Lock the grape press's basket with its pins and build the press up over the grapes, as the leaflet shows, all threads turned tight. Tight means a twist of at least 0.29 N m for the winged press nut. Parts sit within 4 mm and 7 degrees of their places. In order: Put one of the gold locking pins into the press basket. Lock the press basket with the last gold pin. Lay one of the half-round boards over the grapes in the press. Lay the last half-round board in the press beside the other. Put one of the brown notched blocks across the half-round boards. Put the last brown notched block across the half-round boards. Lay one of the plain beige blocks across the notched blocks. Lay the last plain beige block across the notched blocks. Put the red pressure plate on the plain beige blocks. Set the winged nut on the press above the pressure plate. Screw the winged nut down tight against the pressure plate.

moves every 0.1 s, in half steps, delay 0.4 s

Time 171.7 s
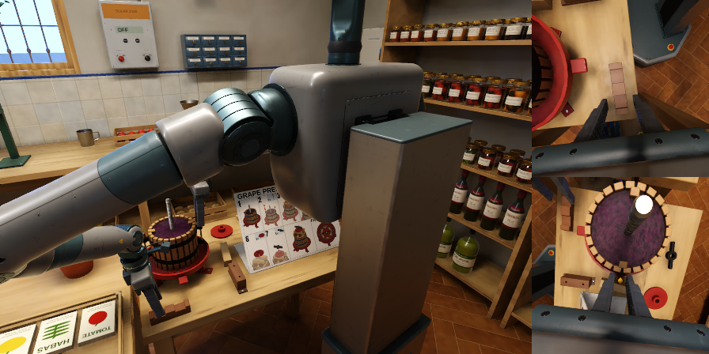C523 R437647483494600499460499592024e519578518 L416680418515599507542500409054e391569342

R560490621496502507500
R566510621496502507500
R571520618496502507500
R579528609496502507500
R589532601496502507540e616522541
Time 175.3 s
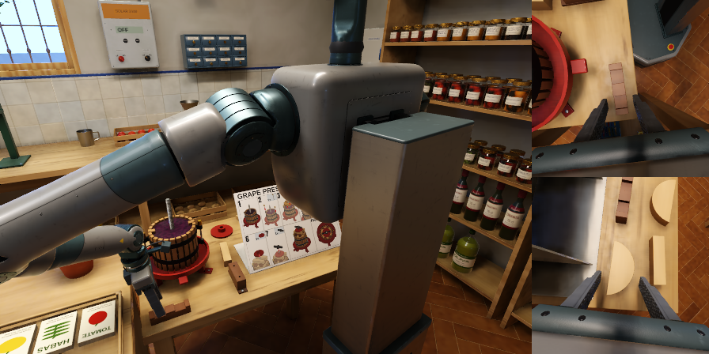C523 R541682559466593487465500594081e631579531 L416680418515599507542500409054e391569342

hold
hold
hold
hold
R500498498500500500460
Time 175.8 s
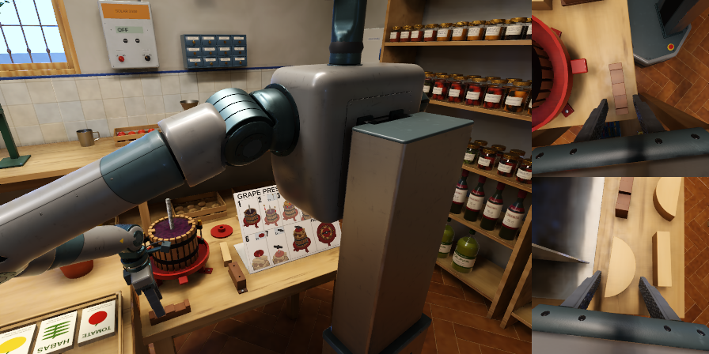C523 R540688559466593487465500594081e628582531 L416680418515599507542500409054e391569342

R500498498500500500460
R500498498500500500460
R500498498500500500460
R500498498500500500490
R500498498500500502490
R497482497500500502490
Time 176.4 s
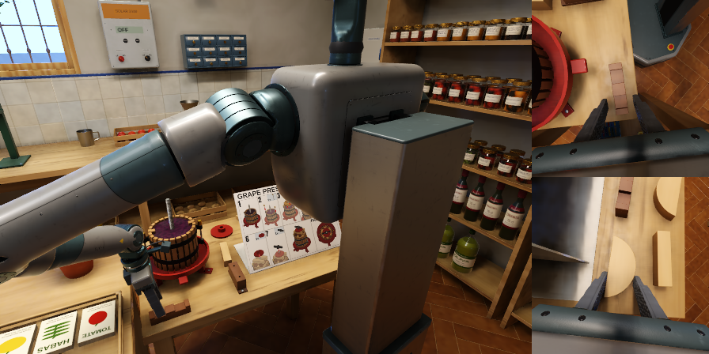C523 R540688559466593487465500594055e627583531 L416680418515599507542500409054e391569342

R487454495
R464426488500498500500
R433410477500496500500
R405412465
R386418459500496502500
R379428455500496502500
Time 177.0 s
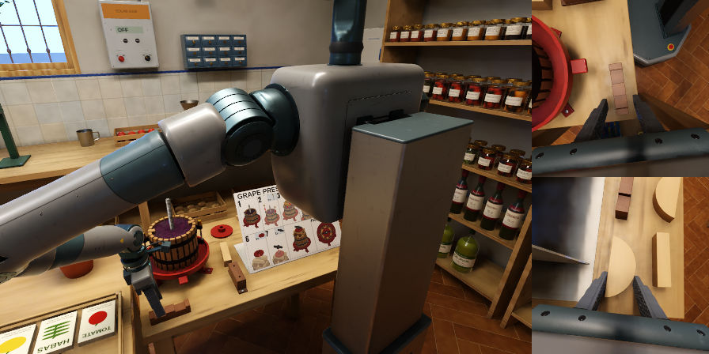C523 R540686559465593487465500594055e628582531 L416680418515599507542500409054e391569342

R375434452498494502500
R375438446
R375440444500496502500
R377442436499498504500e404504520
R379444433
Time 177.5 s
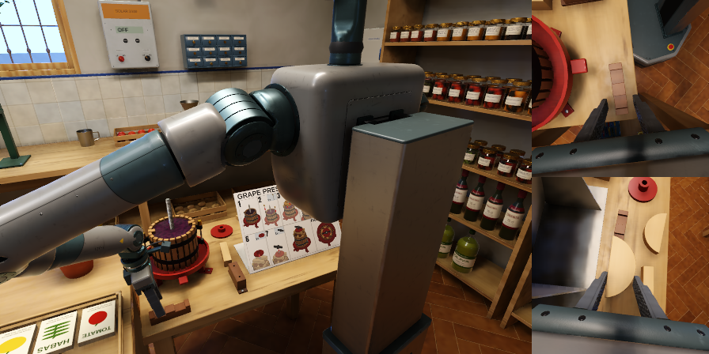C523 R521670553465593487463500593055e621579536 L416680418515599507542500409054e391569342

R380444429
R383446426
R384446424499500504500
R386448422
R386446420
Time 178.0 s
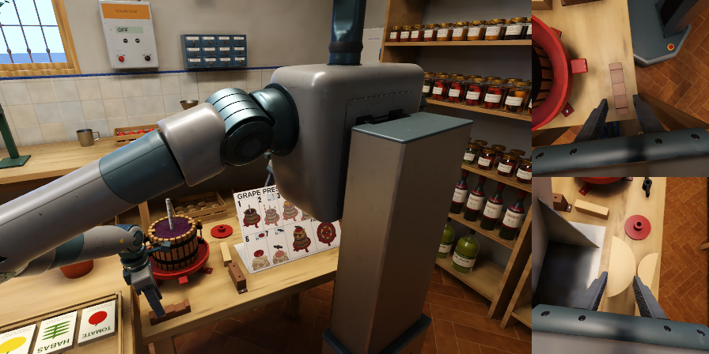C523 R496658542465592485461500592055e603580541 L416680418515599507542500409054e391569342

R386448420
R386448420500500502500
R384450420
R385452418
R385456418500500502500
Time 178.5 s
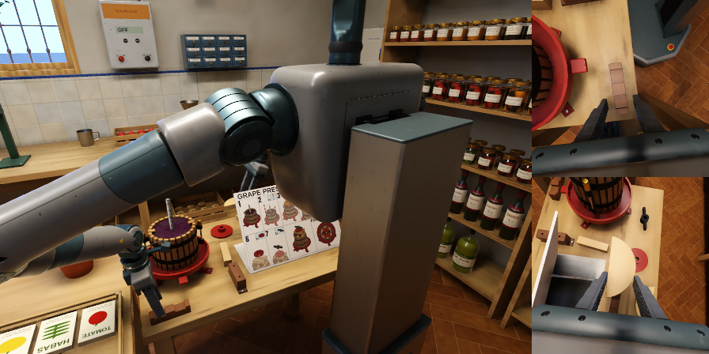C523 R471648527463592485461500592055e581581542 L416680418515599507542500409054e391569342

R385462416
R385468416500500500500
R386478414502500498500
R388486410503500497500
R398498414503498497500
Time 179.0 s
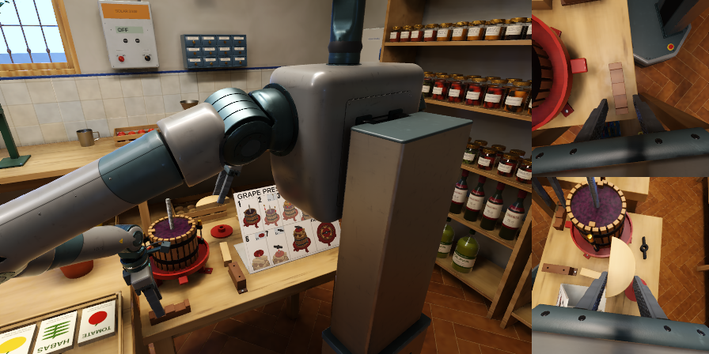C523 R450639512463592484461500592055e556580538 L416680418515599507542500409054e391569342

R414510424
R440516444502498498500
R468512468
hold
hold
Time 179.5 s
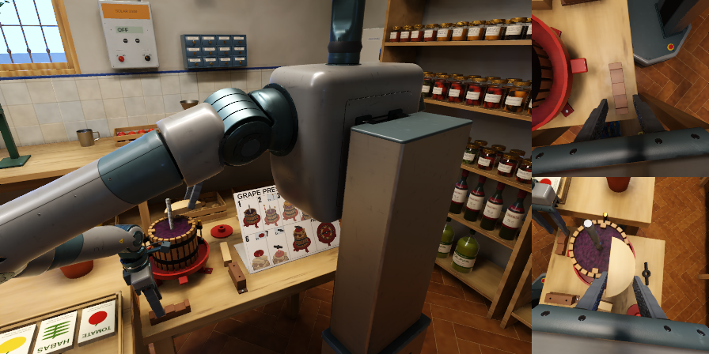C523 R423634493465592485461500592055e529577526 L416680418515599507542500409054e391569342

hold
hold
R508504490500504500500
R512512482498506500500
R512520482498508502500
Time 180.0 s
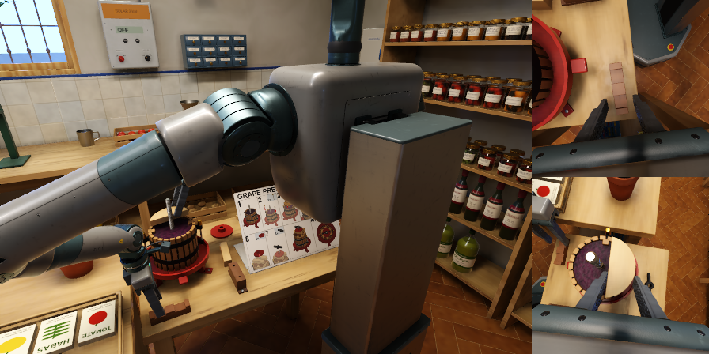C523 R415637487466593485460500592055e521577520 L416680418515599507542500409054e391569342

R510524490
R507522495500504502500
R505518497500502500500
hold
R502506498500500500510
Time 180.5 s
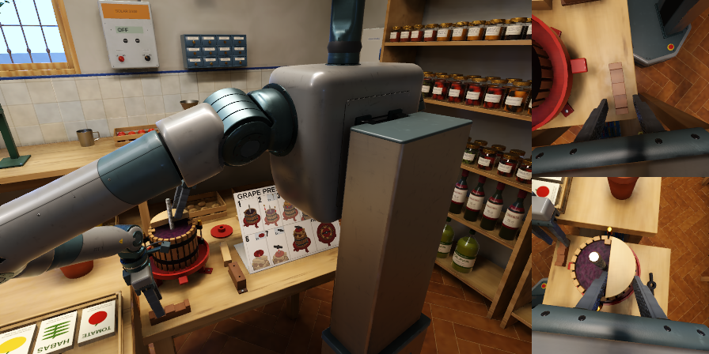C523 R416638485466593486462500592055e521578519 L416680418515599507542500409054e391569342

R502502498500500500509
hold
hold
R504492501
R511470506
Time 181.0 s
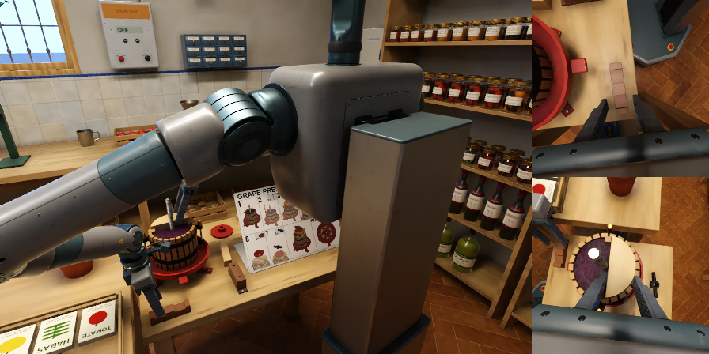C523 R417642484465593486464501593064e522581518 L416680418515599507542500409054e391569342

R523448517
R548448543
R573466569500502500500
R589498591500504500500
R593522598500504500500
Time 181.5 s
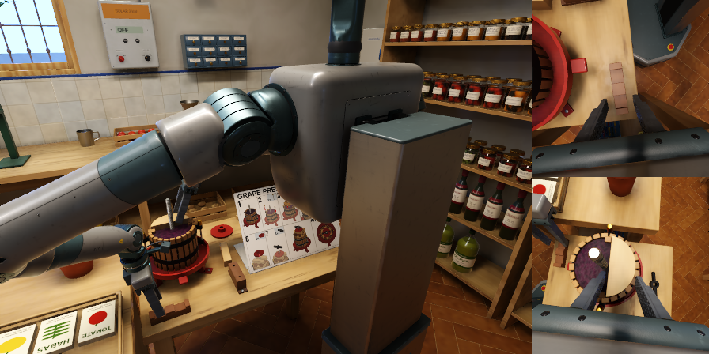C523 R417641485465593486464501593064e522580519 L416680418515599507542500409054e391569342

R593540598500504500500
R589548597500504500517
R587552597
R587554597500504500500
R589554599500504502500
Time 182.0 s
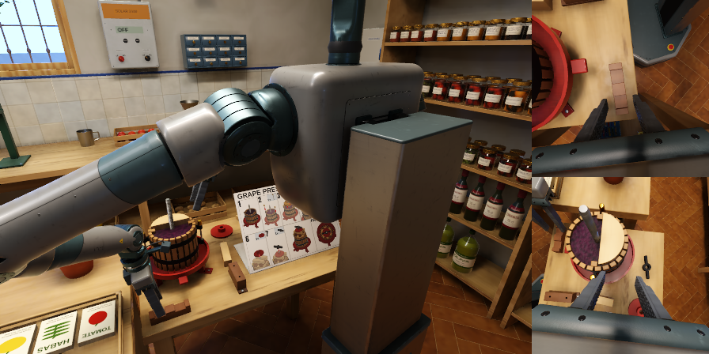C523 R432638500465593487466500594064e536579530 L416680418515599507542500409054e391569342

R589556597
R587558597500504502500
R587558597
R587560597500504500500
R586558596502504500500
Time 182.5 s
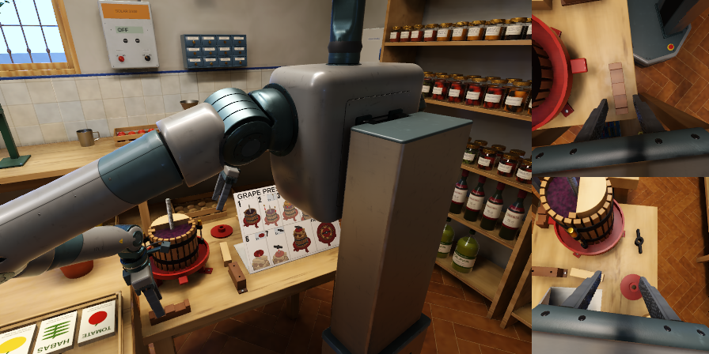C523 R449649519464592488468500595081e556582537 L416680418515599507542500409054e391569342

R586560596502504500500
R586562594500504500500
R584568594500504502500
R579572589500504502500
R568570574502504500500
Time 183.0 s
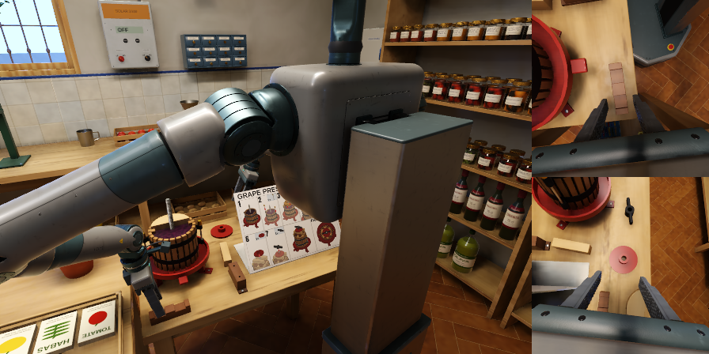C523 R465660537463592488470500595081e574585539 L416680418515599507542500409054e391569342

R553562559502504500500
R533542536
hold
hold
hold
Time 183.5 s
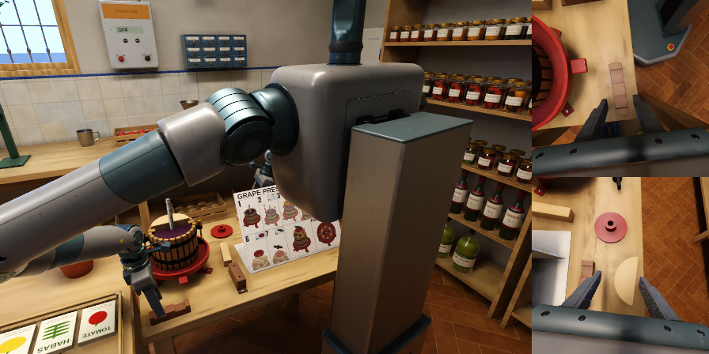C523 R482675557463592489473500596081e585588538 L416680418515599507542500409054e391569342

hold
R500516498
R500530500
R500540500
R502536500
R502530500
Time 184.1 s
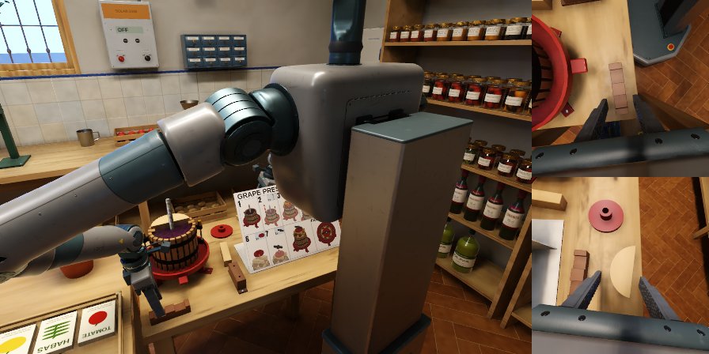C523 R485679560462592490473500596081e586590537 L416680418515599507542500409054e391569342

R502524498
hold
R502506498
hold
hold
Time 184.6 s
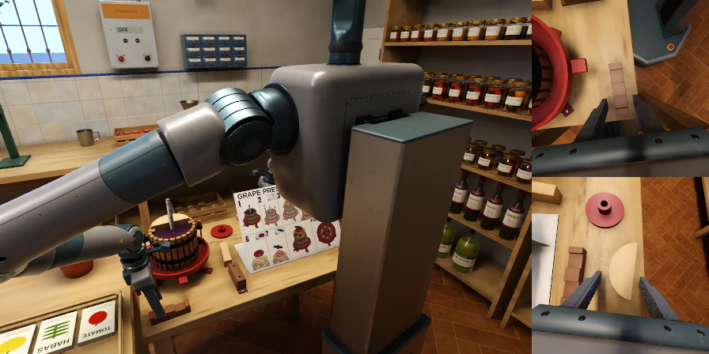C523 R485686560463592490473500596081e583593535 L416680418515599507542500409054e391569342

hold
R502498500500500500460
R502498500500500500460
R502498500500500500460
R502498498500500500490
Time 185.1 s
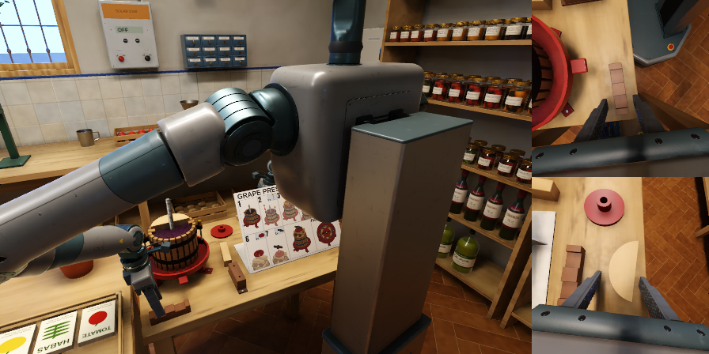C523 R485688560463592490473500596081e582594534 L416680418515599507542500409054e391569342

R502494498500500500490
R497470493500500500490
R491440484500498500500
R475412464500496502500
R461398444500494502500
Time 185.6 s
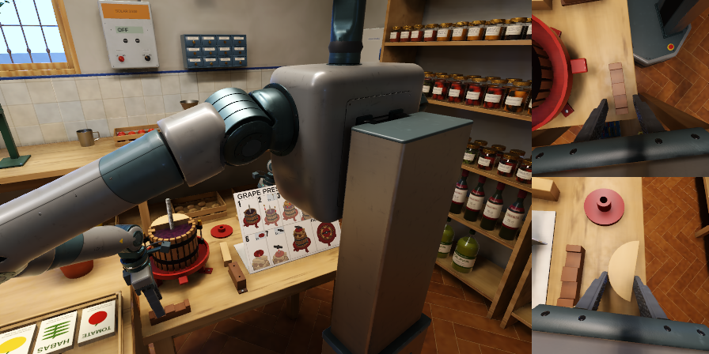C523 R485688560463592490473500596055e582594534 L416680418515599507542500409054e391569342

R446398427500492502500
R440402417498490500500
R436408410498490500500
R432412408498490500500
R433416404500490502500
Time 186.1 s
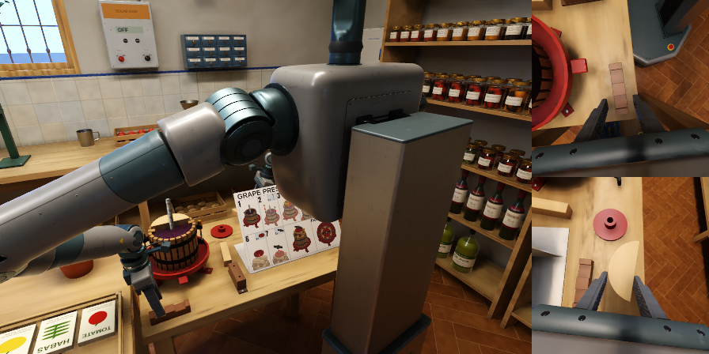C523 R481677556462592489472500596055e584589537 L416680418515599507542500409054e391569342

R433418402500490502500
R435420402500488502500
R436420400498488502500
R439422397498488502500
R444424392498488502500
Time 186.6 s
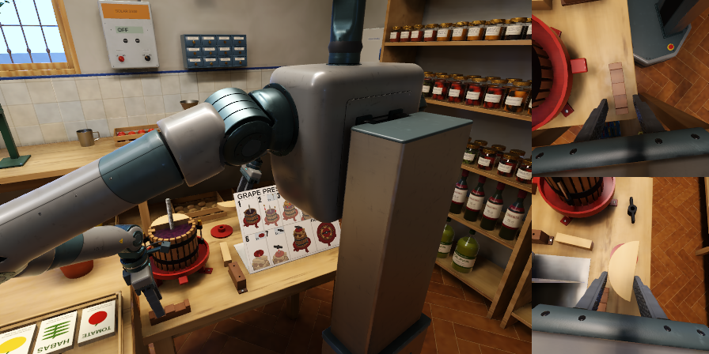C523 R466657537463592487465500594055e577584540 L416680418515599507542500409054e391569342

R454430384500488502500
R463434377500488502500
R477444370500488502500e437486486
R484452366500488500500
R489466363500490500500
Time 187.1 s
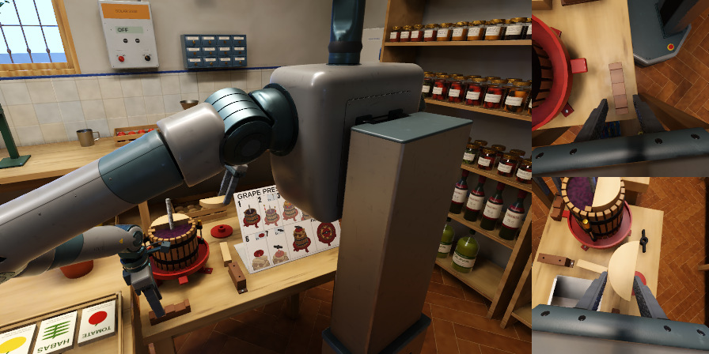C523 R454643518464592483459500591055e563580540 L416680418515599507542500409054e391569342

R487476360500492498500
R472486365
R449494374500500498500
R422508395498508498500
R403518420500514500500
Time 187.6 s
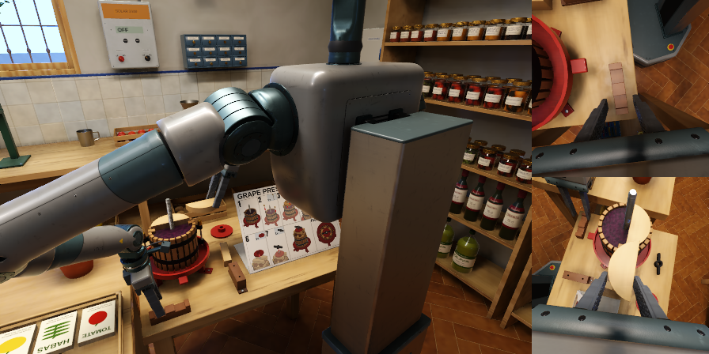C523 R448632489465592481451500587055e551578537 L416680418515599507542500409054e391569342

R403526446500518500500
R417530468500518502500
R448522487
hold
R494502501
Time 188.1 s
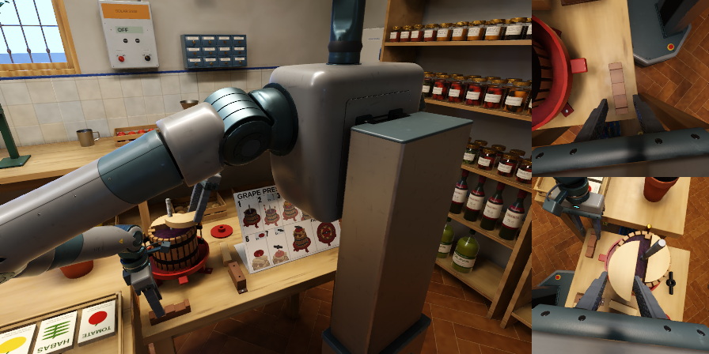C523 R434633467466592482454501589055e531580525 L416680418515599507542500409054e391569342

hold
hold
hold
R500506508502498500500 L502518498
R499514516502494500500 L502538498
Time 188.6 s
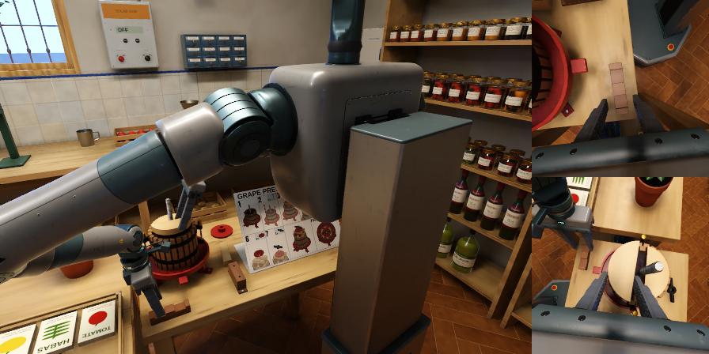C523 R425636464465592484460501592055e523582518 L416680418515599507542500409054e391569342

R498522518 L502548498
R499526512500494500500 L502544500
R501524504 L502534500
R502520500 L502526498
L502516498
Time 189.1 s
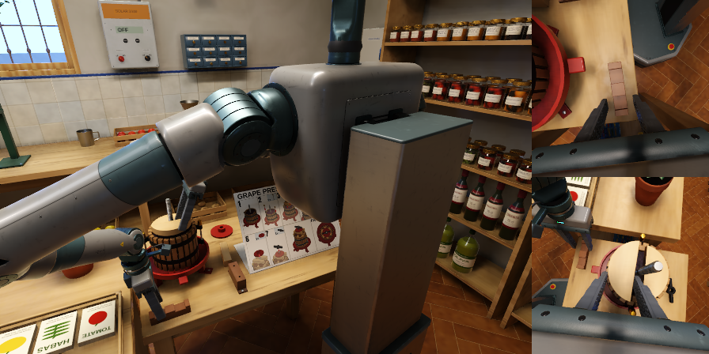C523 R424638466465592484458500591055e523582518 L416684417515599507542500409054e392570343

hold
hold
hold
L502498500
hold
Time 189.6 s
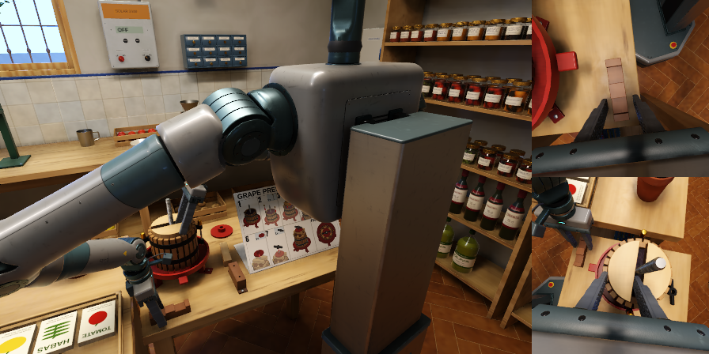C523 R424643467465592483456500590055e523584517 L416690417516599507542500409054e393575344

hold
L503498503
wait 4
R504500499500500500510 L502496498500500500460
R504500499500500500509 L502496498500500500460
L502496498500500500460
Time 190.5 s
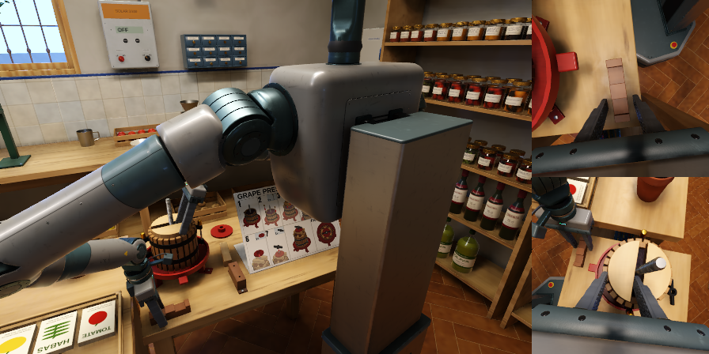C523 R424643467465592483456500590055e523584517 L416690418515599507542500409054e393575345

L502498500500500500490
R505482503 L502480500500498500490
R514456511 L502450502500494500490
R527438535 L497414503500484500500
R547440565 L494386507501472496500
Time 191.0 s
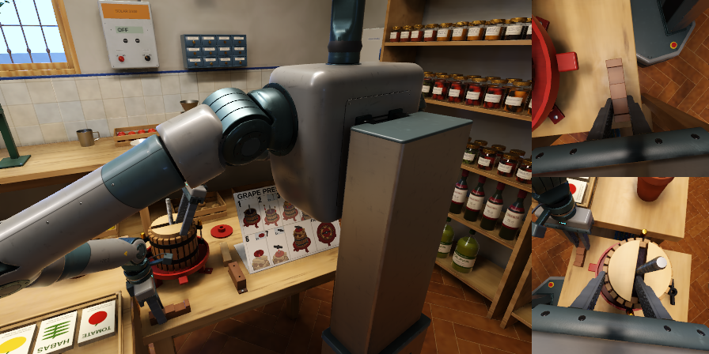C523 R424643467465592483456500590064e524584517 L416690418515599507542500409029e393575345

R561460595 L492376509503460497500
R569484615500500498500 L491378512503454495500
R570502622 L491388514503450495500
R570514622 L488398516503450495500
R572522620500498498490 L486406519505450497500
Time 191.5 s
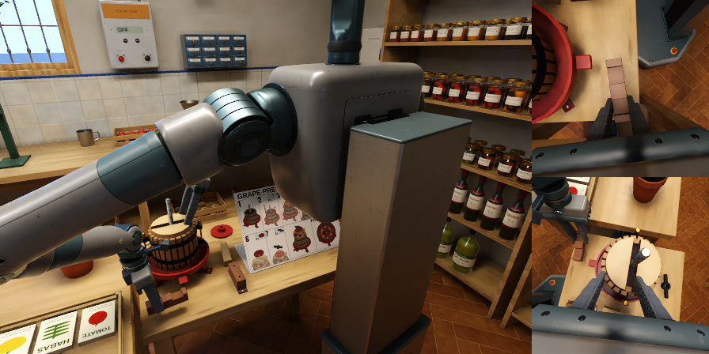C523 R428635473465592483457500590064e527580522 L415677419515598509551500414029e392569342

R575526617 L485410521505450497500
R579530615 L487414524505450497500
R584532612 L486416528504450499500
R589536607 L487424532502450498500
R595538600 L488430538502448498500
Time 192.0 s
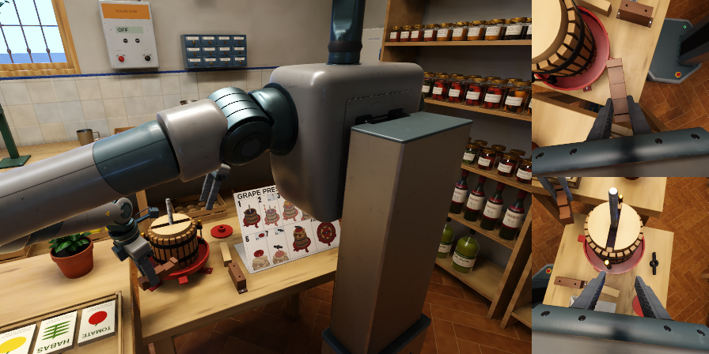C523 R441636495466593483456500590063e545578534 L413657422514598516575500434029e390555335

R598540597502500498500 L489440549502448500500
R600540593 L490448555500448500500
R603542590 L492458566498450502500
R604542588 L493466572496450501500e482562574
R604544588 L495474581496450501500
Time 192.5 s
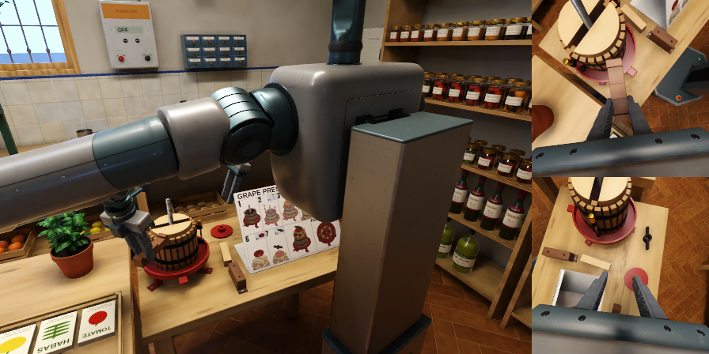C523 R460643520467593483456500590054e565578541 L409640428507597523595500468029e390548333

R603544590 L500480586496450501500
R606546588 L505488591496450501500
R606544586 L508494594494450501500
R606546586 L513504591494452499500
R604548586 L515516583494458499500
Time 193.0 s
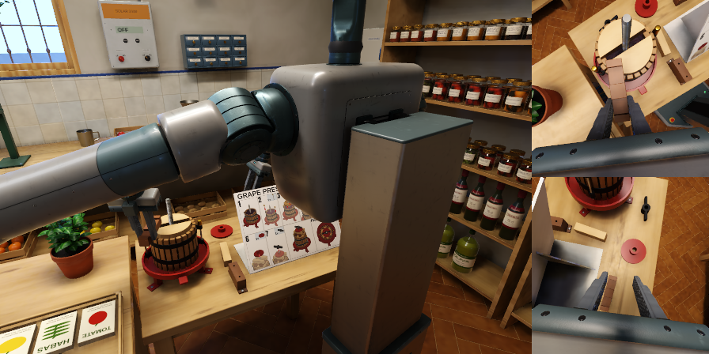C523 R480652538467593484455500590054e585579543 L407633442499598522600500504029e387558344

R602548588 L513520562496470499500
R603550584
R601552583 L505504513
R599558581 L502500500
R589562572
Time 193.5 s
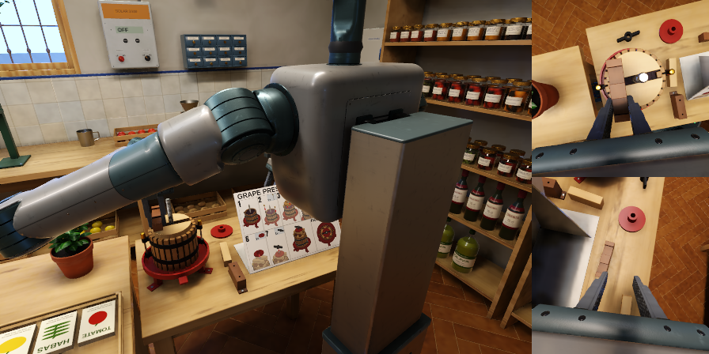C523 R501662556468593484455500589054e601579542 L409634461493598516593500536029e386573368

R573560561
R552550542
hold
hold
hold
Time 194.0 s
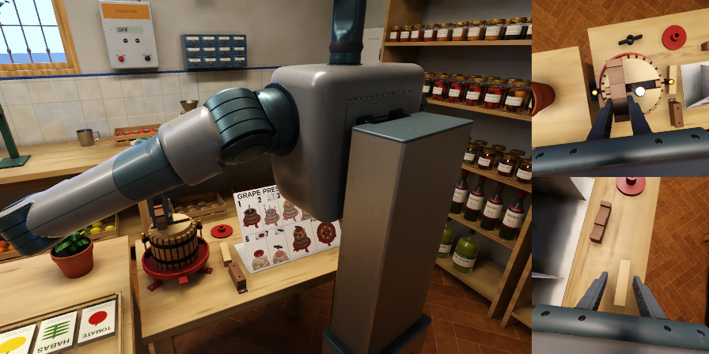C523 R519673571467593483455500589054e609580539 L410635464492599515591501540029e387577373

hold
hold
hold
hold
L500498498
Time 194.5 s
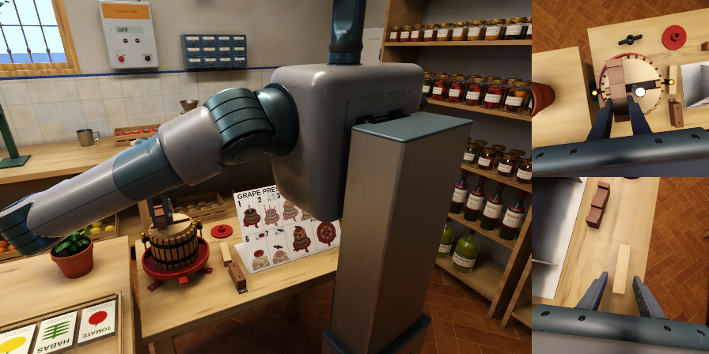C523 R526679577468593484455500589054e609583538 L410635464493599515592501540029e387577374

R498498498 L501498496
hold
hold
L500498498
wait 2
L504508499
L508518500
L510524500
L506522499
L504514499
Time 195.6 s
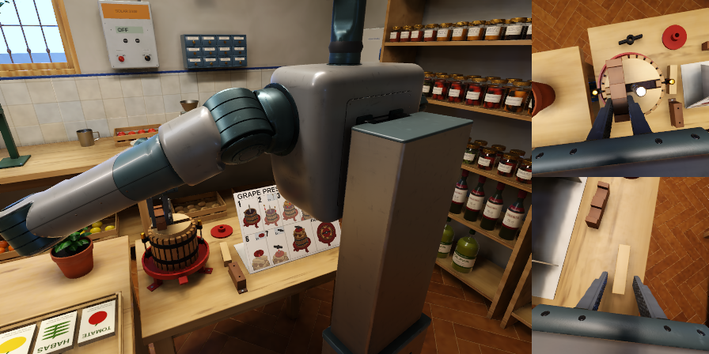C523 R525679577468593484455500590054e608583538 L409635464493599515592501540029e387577373

L502508498502498500511
hold
hold
L500500498500500500500
L500494498
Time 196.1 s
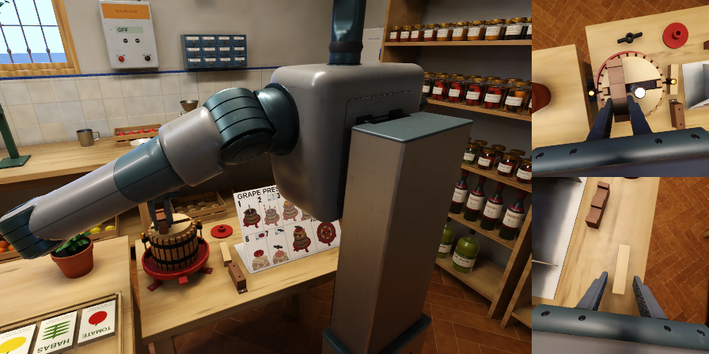C523 R525679577468593484455500590054e608583538 L411639464493599515592501540029e388579373

L501468496
L510436494500502500500
L542420493500512500500
L580426497502524500500
L610454514502536500500
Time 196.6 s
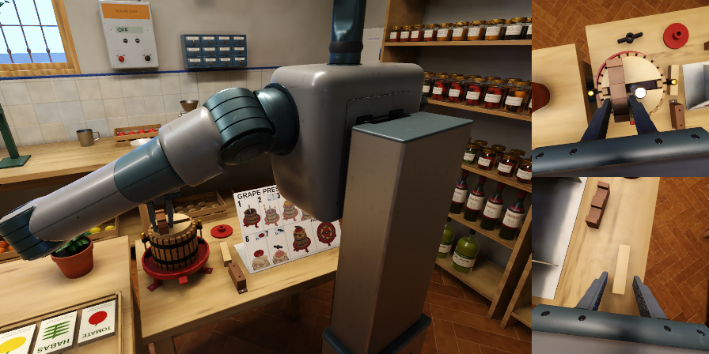C523 R525679577468593484455500590054e608583538 L411639464493598516591500541040e388579373

L616484533504544501500
L607508556506548501500e518534586
L593522573508550502500
L577528588508550500500
L565532596511550498514
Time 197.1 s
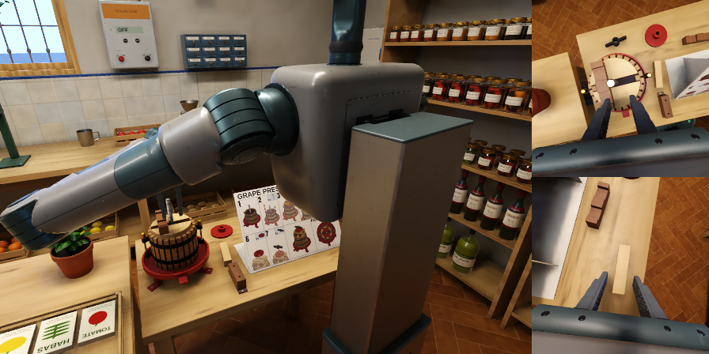C523 R525679577468593484455500590054e608583538 L420627464494598517595500531040e387577378

L556532602511550498500
L551534605511550498500
L549534607511550498500
L549536605511550496500
L547536604511550496500
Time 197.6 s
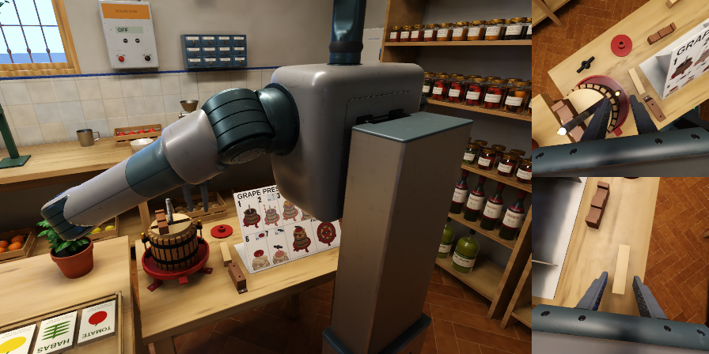C523 R525679577468593484455500590054e608583538 L440632481501597523600500494053e392584395

L547538602511550496500
L548540600511550494500
L548542600511550494500
L548544598510548494500
L551546595510548492500
